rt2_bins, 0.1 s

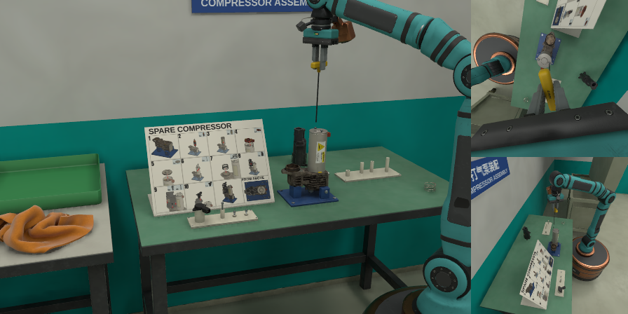R 548 185 1204, 0 -1 -100, 94 34 0, 17. Camera -814 1163 1444, 85 -42 -32, -44 -90 0

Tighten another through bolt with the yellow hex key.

0 127 129 129 128 128 157 254
